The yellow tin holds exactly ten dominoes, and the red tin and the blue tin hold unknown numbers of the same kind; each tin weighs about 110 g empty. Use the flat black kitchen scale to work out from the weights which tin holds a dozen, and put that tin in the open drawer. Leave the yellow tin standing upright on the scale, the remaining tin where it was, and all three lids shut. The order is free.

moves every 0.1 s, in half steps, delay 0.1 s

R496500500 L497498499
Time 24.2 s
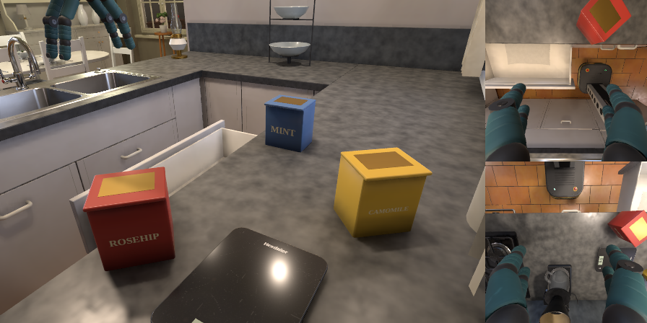C528 R420509288500600500550500586112t519434631i519566631m481566631r481434631e350468261 L432517396500600500450500414112t519566631i519434631m481434631r481566631e374475444

Lt500502499i500498499m500498499r500502499
Lt500510495i500490495m500490495r500510495
R497498499 Lt500520489i500480489m500480489r500520489
Lt500524484i500475484m500475484r500525484
Lt500519486i500480485m500480485r500520485
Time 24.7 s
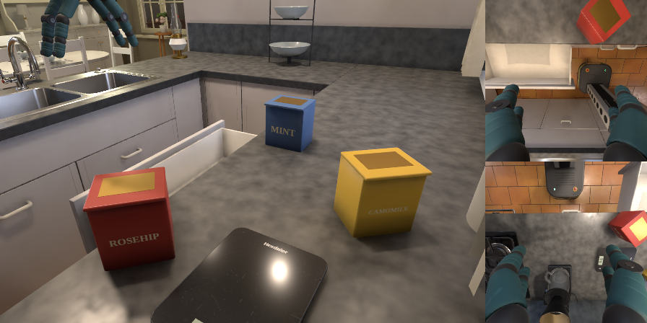C528 R420509288500600500550500586112t519434631i519566631m481566631r481434631e350468261 L432517395500600500450500414112t519584621i519418623m481418623r481582623e374475444

Li500488490m500488490r500512490
hold
hold
L496500500t500499501i500501501m500501501r500499501
L497502503501492502500t500488508i500506504m500506504r500494504
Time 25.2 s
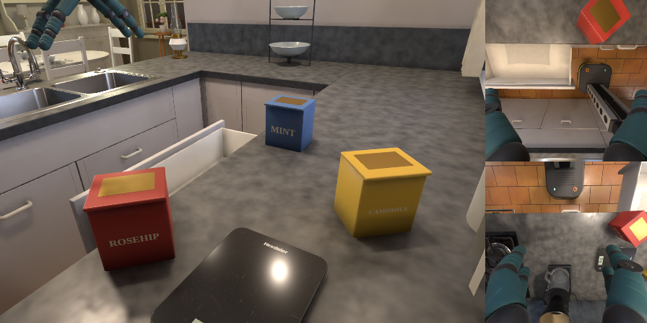C528 R421509288500600500550500586112t519434631i519566631m481566631r481434631e350468261 L432517396500600500450500414112t519594613i519407614m481407614r481594613e374475444

L501504506504482505500
L504508514507468510500t500495504i500506504m500506504r500494504
L509512520507454517500t500497501i500506503m500506503r500494503
L513518529508440523500t500498502i500504503m500504503r500496503
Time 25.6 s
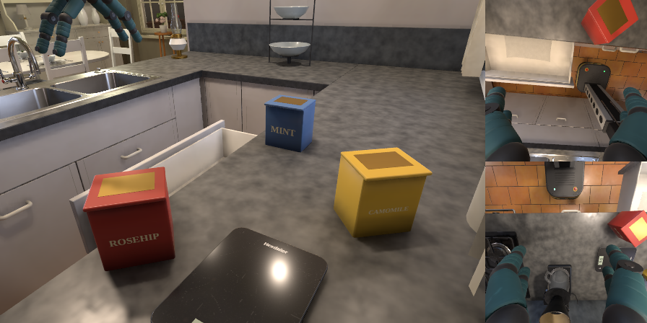C528 R420509288500600500550500586112t519434631i519566631m481566631r481434631e350468261 L433518397494600502463500407112t519585620i519414619m481414619r481586619e375473442

L517520534508428529500t500490505i500512507m500512507r500488507
L519524540505420533500t500498501i500505503m500505503r500495503
L520526541502416534500t500493503i500513506m500513506r500487506e531488480
L519526544497416534500t500504497i500496497m500496497r500504497e529496485
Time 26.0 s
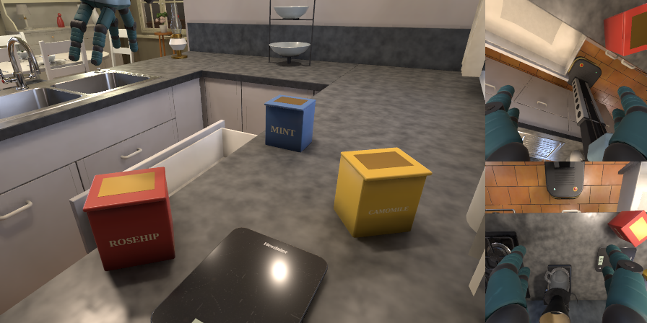C528 R421509288500600500550500586112t519434631i519566631m481566631r481434631e350468261 L436522403476597498505499400112t519579623i519423624m481423624r481577624e380470439

L519526544494416531500
L522526545491416530500t500505497
L525528548487414530500
L530530550483414527500i500498499m500498499
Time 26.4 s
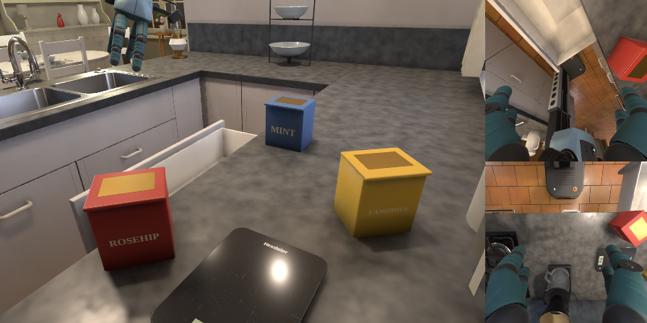C528 R421509288500600500550500586112t519434631i519566631m481566631r481434631e350468261 L439525410465592481546499411112t519582621i519419621m481419621r481581621e383471438

L535532555480414524500
L540534557476416521500
L545536559475416517500
L550538561471414515500
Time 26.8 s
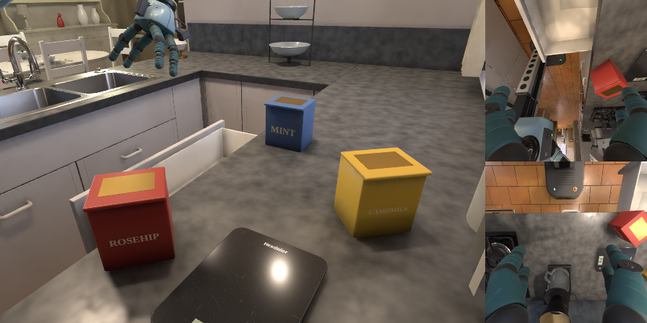C528 R421509288500600500550500586112t519434631i519566631m481566631r481434631e350468261 L447532419470581450586499448112t519582621i519417620m481417620r481582621e386478442

L556540563472414512500
L564542566471414508500
L569544568471414504500
L577546571471414498500
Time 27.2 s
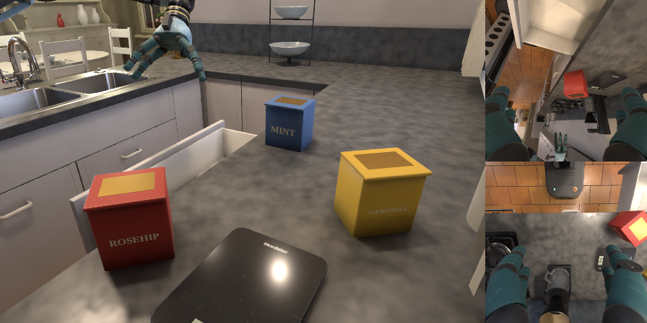C528 R421509288500600500550500586112t519434631i519566631m481566631r481434631e350468261 L458538429496570428600500495112t519582621i519417620m481417620r481582621e388486445

L584548573472412495500
L589550575472412490500
L594550577473412488500
L596552576476412484500
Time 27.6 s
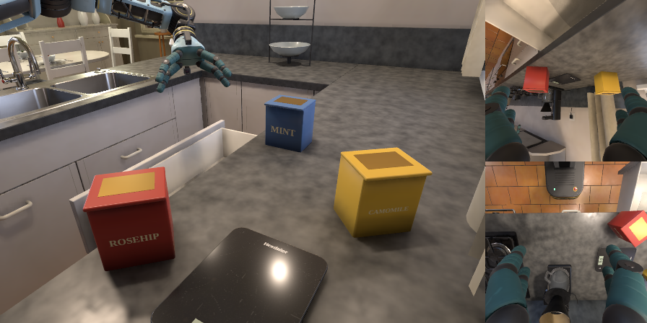C528 R421509288500600500550500586112t519434631i519566631m481566631r481434631e350468261 L473546442534556425591500542112t519582621i519417620m481417620r481582621e389494448

L598552575477410482500
L597552573480410478500
L597550571483412477500
L588546566488420477500
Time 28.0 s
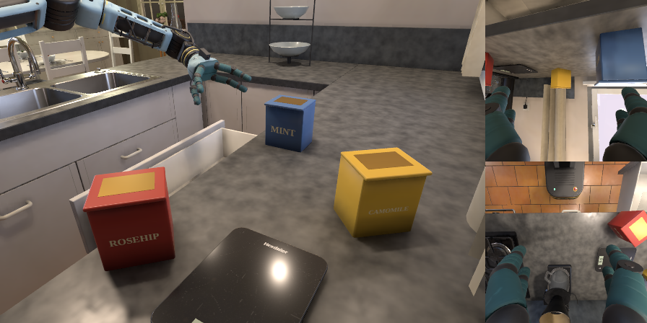C528 R421509288500600500550500586112t519434631i519566631m481566631r481434631e350468261 L490554455572542445561500580112t519582621i519417620m481417620r481582621e389501449

L575540557491428480500
L559534544494442485500
L545524533497456488500
L530516520499470492500
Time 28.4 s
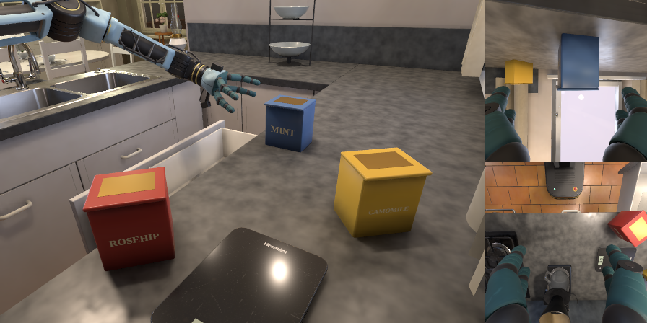C528 R421509288500600500550500586112t519434631i519566631m481566631r481434631e350468261 L502560464590532471530501595112t519582621i519417620m481417620r481582621e391506448

L519508514499480494500
L509504505500488496500
hold
L499498498
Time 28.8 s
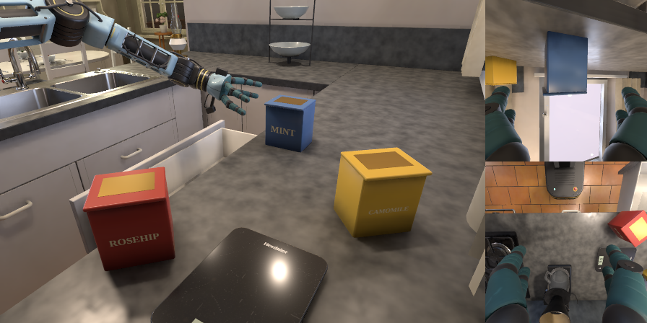C528 R421509288500600500550500586112t519434631i519566631m481566631r481434631e350468261 L505562466593530479522500598112t519582621i519417620m481417620r481582621e392508448

hold
hold
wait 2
L495494498
hold
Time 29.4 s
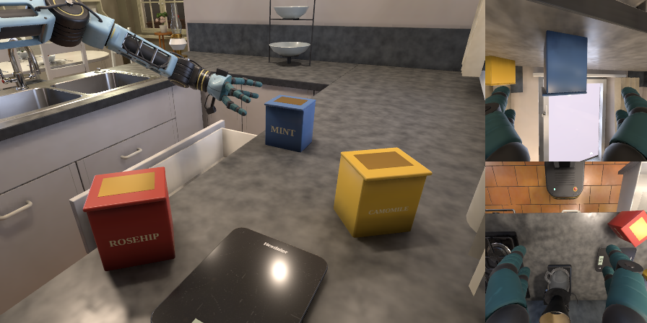C528 R421509288500600500550500586112t519434631i519566631m481566631r481434631e350468261 L505562466593529480521500598112t519582621i519417620m481417620r481582621e392508448

L495494498
hold
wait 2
R496504500 L497496497
R496512500e503514501 Le498506501
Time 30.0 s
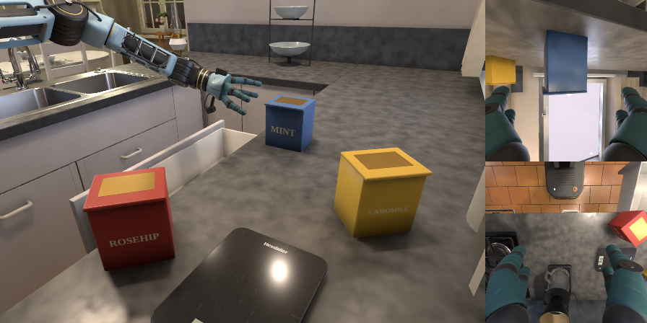C528 R421509288500600500550500586112t519434631i519566631m481566631r481434631e350468261 L504561466593529480521500598112t519582621i519417620m481417620r481582621e392507448

R495524498e503526503 Le494512502
R495534498e502538504 Le491520504
R497540497e502544506 Le488524503
R497542499e502548506 Le488526503
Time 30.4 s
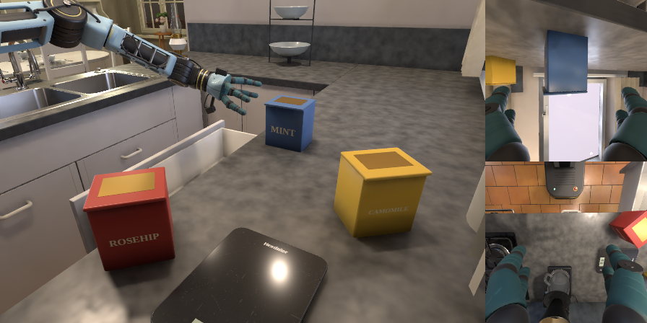C528 R420514288500600500550500586112t519434631i519566631m481566631r481434631e350473260 L504561466593530480521500598112t519582621i519417620m481417620r481582621e390510449

R496542500e504546505 Le490526502
R496538500e503540503 L496496500e492522501
R496528500e503530503 L496498500e496518500
R497516499e503520503
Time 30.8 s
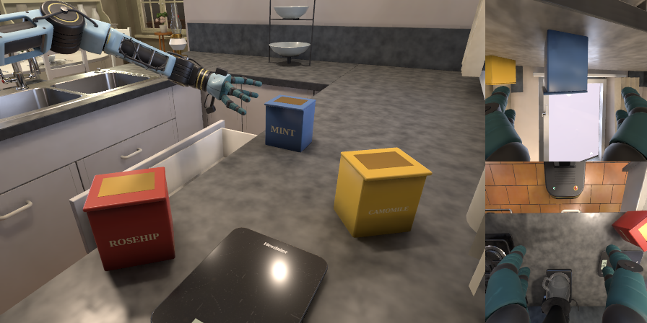C528 R420520288500600500550500586112t519434631i519566631m481566631r481434631e350479260 L504561466593530480521500598112t519582621i519417620m481417620r481582621e388513449

hold
hold
hold
L511504495
L526508491
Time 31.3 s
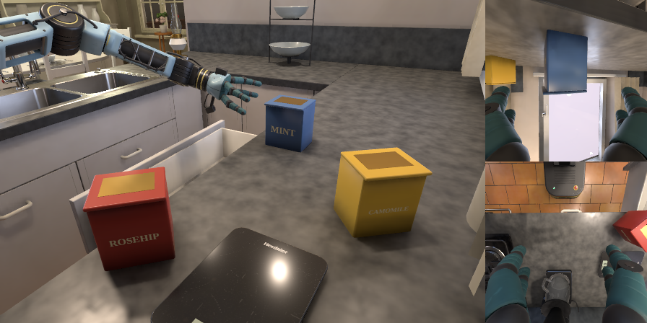C528 R421521288500600500550500586112t519434631i519566631m481566631r481434631e350480260 L504561466593529480521500598112t519582621i519417620m481417620r481582621e388514449

L552516484500502500500
L569520479
L577524477499502498500
L572524480t500499501r500499501
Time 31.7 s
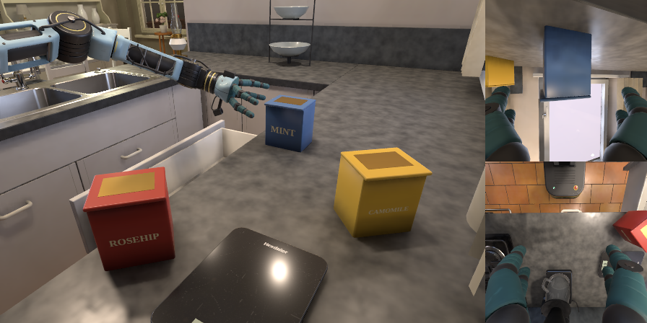C528 R421521288500600500550500586112t519434631i519566631m481566631r481434631e350480261 L513564463593530478523500597112t519582621i519417620m481417620r481582621e398522445

L556520484t500495503i500506504m500506504r500493504
L539514490t500498502i500503502m500503502r500498502
L521508493500498500500t500495503i500508505m500508505r500492505
Lt500501500i500501500m500501500r500501500
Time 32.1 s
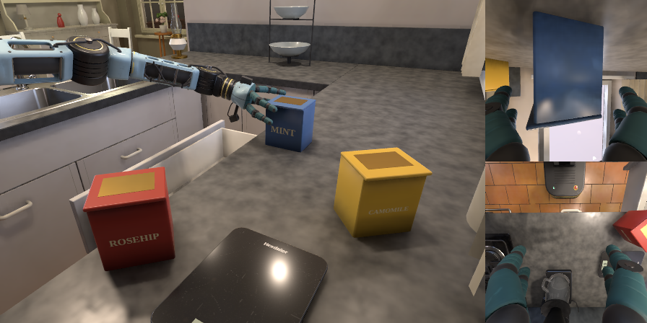C528 R421521288500600500550500586112t519434631i519566631m481566631r481434631e350480260 L523567461593529478523500597112t519579623i519420623m481420623r481579623e406532438

hold
R496500500 Lt500494504i500505504m500505504r500495504
Lt500487508i500510507m500510507r500487507
Lt500486507i500511507m500511507r500486507
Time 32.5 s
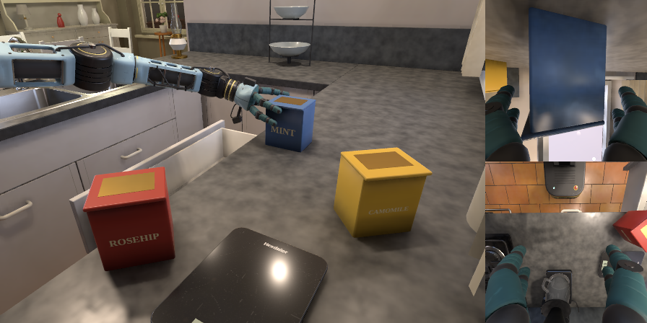C528 R421521288500600500550500586112t519434631i519566631m481566631r481434631e350480260 L524568461593529478523500597112t519578624i519422624m481422624r481578624e407533437

Lt500487504i500513505m500513505r500486504
Lt500488501i500513502m500513502r500489501
Lt500487500i500511501m500499500r500495501
Lt500493500i500512500r500501500
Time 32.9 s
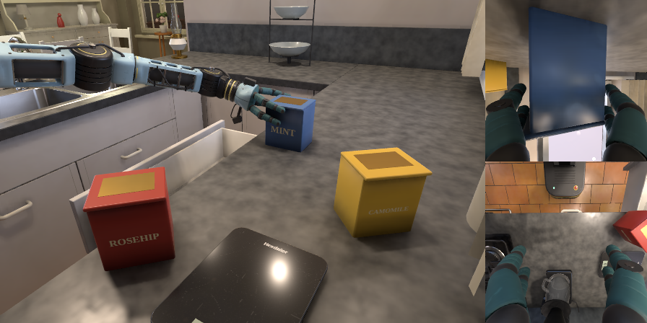C528 R420521288500600500550500586112t519434631i519566631m481566631r481434631e350480260 L524568461593529478523500597108t519561631i519437631m481435630r481563631e407533437

Lt500503500i500512500
Lt500496501i500505501m500515504r500491502
Lt500485502i500514503m500528506r500477504
Lt500475501i500526502m500537504r500464502
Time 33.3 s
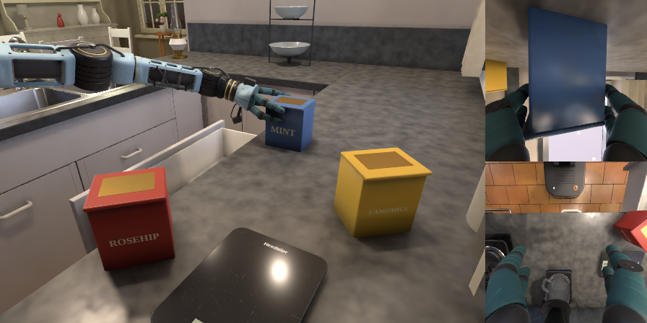C528 R420521288500600500550500586112t519434631i519566631m481566631r481434631e350480260 L524568461593529478523500597096t519557631i519446631m481434631r481561631e407533437

Lt500475501i500531501m500538504r500464502
Li500532500r500468501
Lt500479501i500533500r500472501
hold
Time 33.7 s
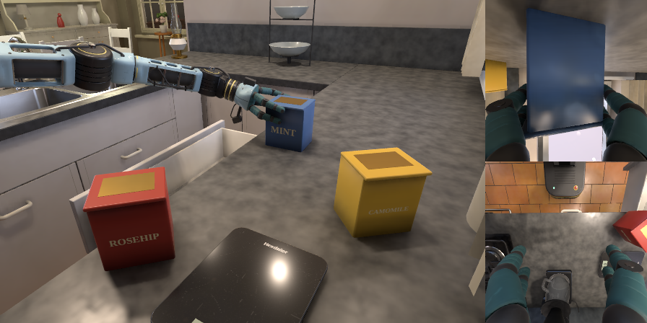C528 R420521288500600500550500586112t519434631i519566631m481566631r481434631e350480260 L524568461593530478523500597090t519552631i519446632m481435630r481554632e407533437

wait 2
L494478496
L495458493
L491436480499504498500
L487428460499510498500
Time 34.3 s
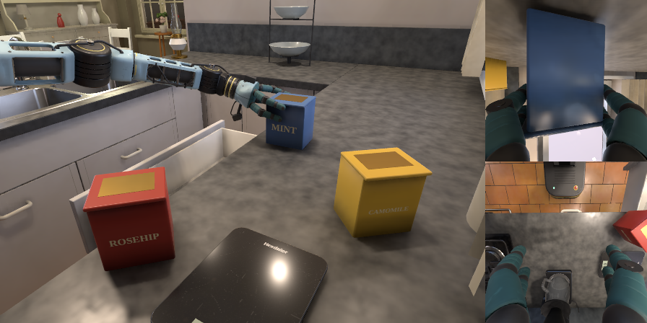C528 R421521288500600500550500586112t519434631i519566631m481566631r481434631e350480260 L524563460593530478523500597085t519550631i519449632m481438631r481551632e405529439

L481442426499520498500
L475462393499528498500
L471478364500536500500
L470486345500540500500
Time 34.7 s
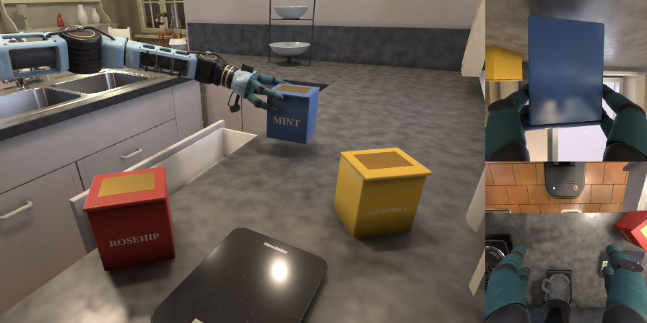C528 R420521288500600500550500586112t519434631i519566631m481566631r481434631e350480260 L521556445589529466535500594086t519551631i519449632m481438631r481551632e399523444

L468490335500544500500
L467490329499546498500
L467490329499546498500
L467490329499546498500
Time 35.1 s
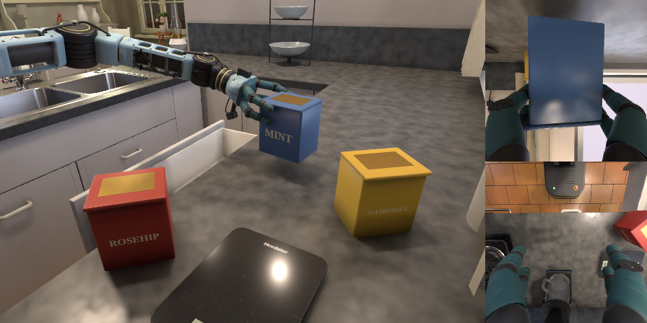C528 R421521288500600500550500586112t519434631i519566631m481566631r481434631e350480260 L517555418579529446556500583086t519551631i519449632m481438631r481551632e398521445

L469490328500546500500
L469490328498546501500
L469488328497544499500
L469490328497544499500
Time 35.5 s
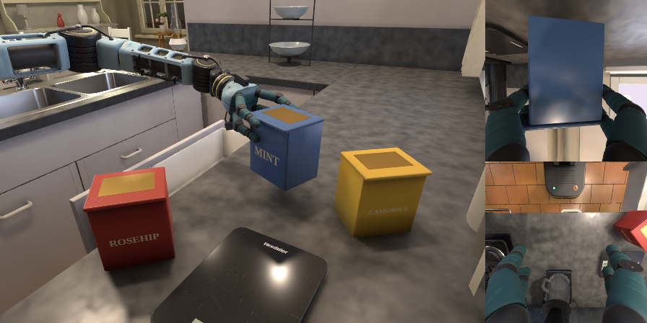C528 R421521288500600500550500586112t519434631i519566631m481566631r481434631e350480260 L513554393565530430573500568086t519551631i519449632m481438631r481551632e401524443

L470490330499544498500
L470488330500544500500e559534440
L468490331500544500500
L469490334500542500500
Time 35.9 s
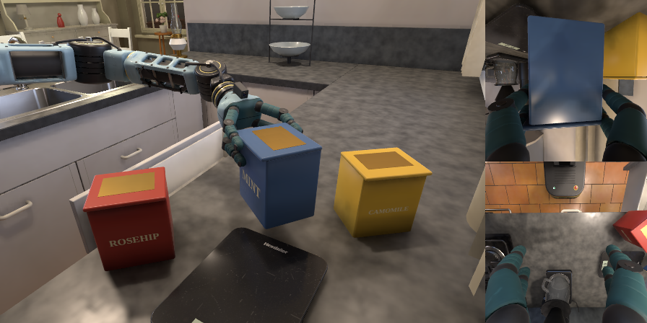C528 R421521288500600500550500586112t519434631i519566631m481566631r481434631e350480260 L509553365546529416588500548086t519551631i519449632m481438631r481551632e409530436

L472496351499538498500
L475504373499532498500
L481520412499522498500
L488530446500514500500
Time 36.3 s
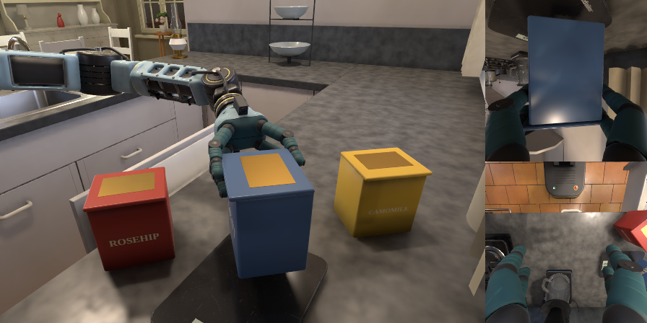C528 R421521288500600500550500586112t519434631i519566631m481566631r481434631e350480260 L505554340526529408596500528086t519551631i519449632m481438631r481551632e419535421

L491526475
hold
hold
hold
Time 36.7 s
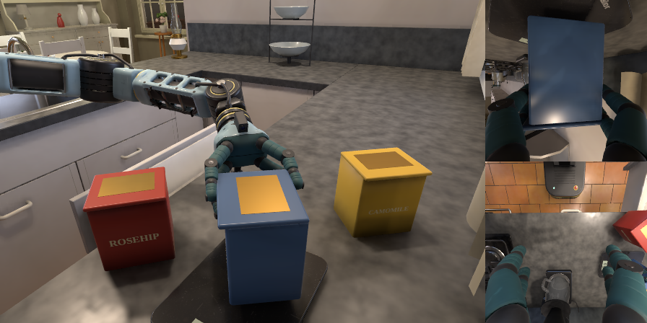C528 R421521288500600500550500586112t519434631i519566631m481566631r481434631e350480261 L504557337524529407597500525086t519551631i519449632m481438631r481551632e420536419

Lm500533503r500476501
hold
L496502500
L493512503
L489520505
L489520505
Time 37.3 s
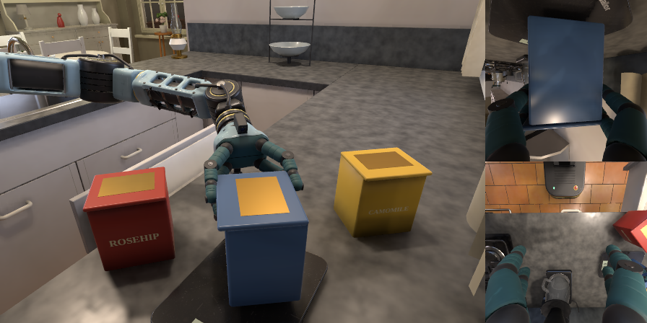C528 R421521288500600500550500586112t519434631i519566631m481566631r481434631e350480260 L504559337524529407597500525086t519551631i519449632m481439631r481551632e420537419

L491514504t500490501i500515501m500516503r500488501
L492508501t499500500i500501500m500500501r500501500
Lt500502500i500498500m500498500r500502500
Lt500504500i500496500m500497500r500504500
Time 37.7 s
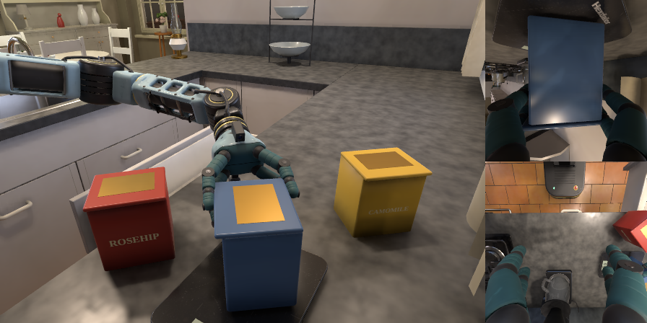C528 R421521288500600500550500586112t519434631i519566631m481566631r481434631e350480260 L503562337524529407597500525088t518552631i519447632m481436630r481553632e419538420

Lt500512500i500489500m500492497r500510500
Lt500527492i500475491m500479487r500525492
Lt500525490i500478491m500477486r500527489
L497498499t500514492m500488492r500517491
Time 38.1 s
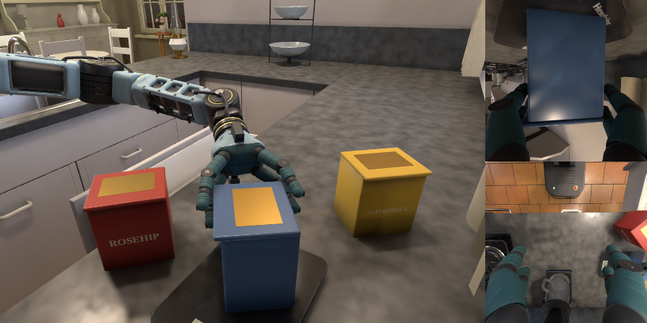C528 R420521288500600500550500586112t519434631i519566631m481566631r481434631e350480260 L503562337524529407597500525112t519571628i519432629m481423625r481569629e419538420

Lt500503497m500501500r500506496
Lt500499500m500507504
hold
Lr500499500
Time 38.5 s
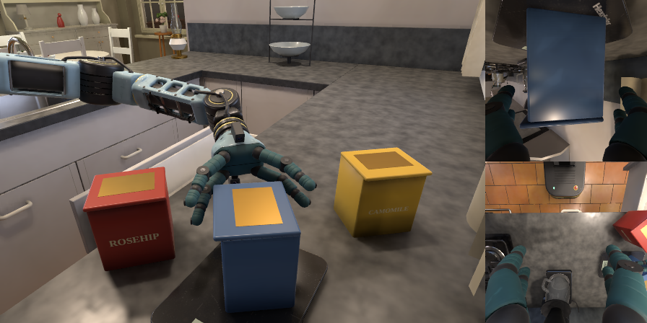C528 R421521288500600500550500586112t519434631i519566631m481566631r481434631e350480261 L503562337524529407597500525112t519579622i519422624m481419622r481580623e420538420

hold
hold
Lt500490506i500512507m500511507r500489507
Lt500490507
Lt500491507i500512507m500511507r500489507
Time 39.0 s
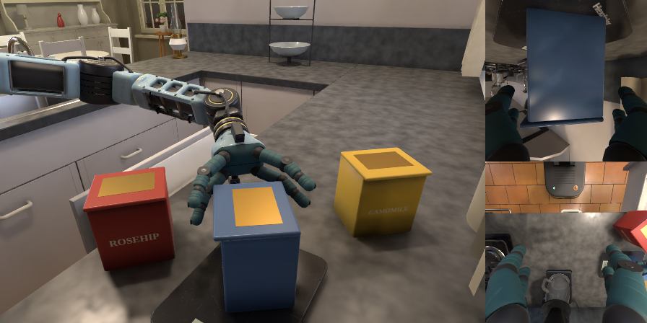C528 R421521288500600500550500586112t519434631i519566631m481566631r481434631e350480261 L503562337524529407597500525112t519574626i519426626m481425626r481575626e420538420

Lt500491504i500511503m500511504r500489504
Lt500488502i500510501m500511502r500489502
Lt500487501i500513501m500510501r500488501
Lt500488500i500512500m500500501r500488500
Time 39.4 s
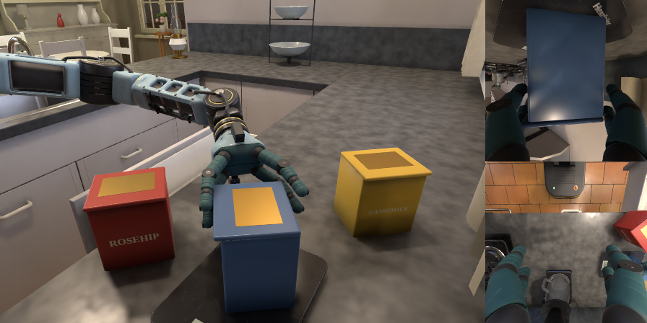C528 R420521288500600500550500586112t519434631i519566631m481566631r481434631e350480261 L503562337524529407597500525105t519561631i519440631m481438631r481561631e420538420

Lt500499500i500512500m500497500r500489500
Lt500498501i500504501m500510502r500496501
Lt500491502i500515502m500528503r500487502
Lt500480502i500527501m500539502r500475502
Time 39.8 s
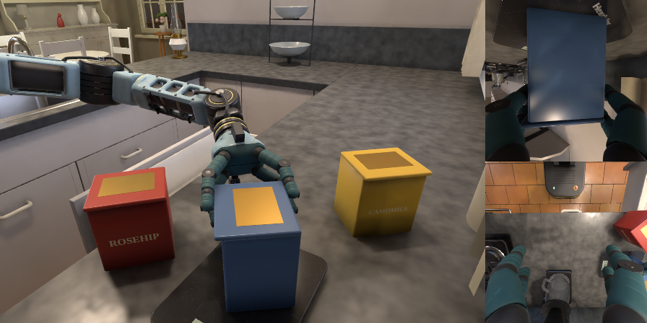C528 R421521288500600500550500586112t519434631i519566631m481566631r481434631e350480261 L503562337524529407597500525092t519557631i519448631m481438631r481553631e420538420

Lt500478501i500529499m500538501r500469500
Li500528499
Li500529499m500536501
hold
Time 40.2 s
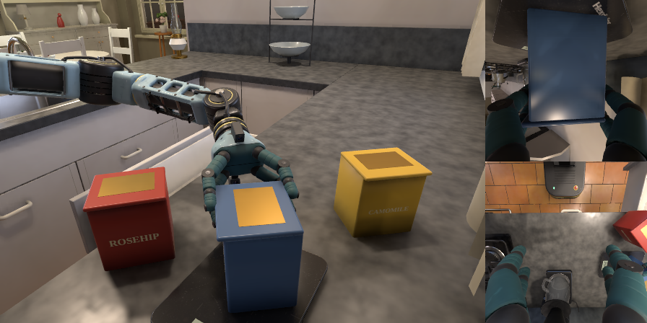C528 R421521288500600500550500586112t519434631i519566631m481566631r481434631e350480261 L503562337524529407597500525087t519553631i519450632m481441631r481551632e420538420

Lr500472500
hold
hold
hold
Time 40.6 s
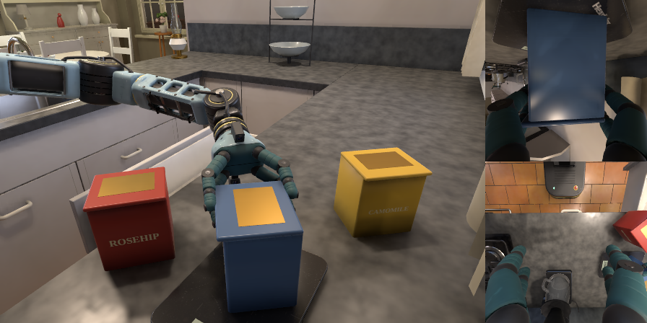C528 R420521288500600500550500586112t519434631i519566631m481566631r481434631e350480261 L503562337524529407597500525087t519553631i519450632m481440631r481551632e420538420

hold
hold
L496500502
hold
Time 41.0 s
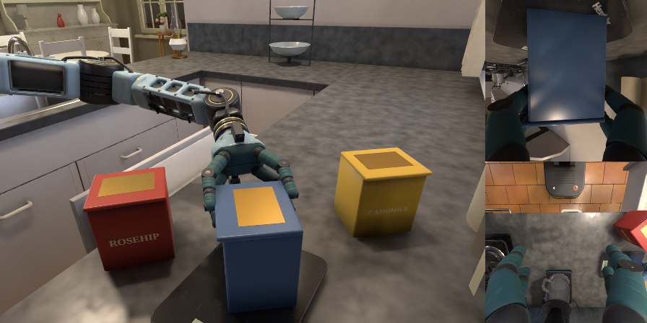C528 R421521288500600500550500586112t519434631i519566631m481566631r481434631e350480261 L503562337524529407597500525087t519553631i519450632m481440631r481551632e420538420

hold
L496500500
hold
hold
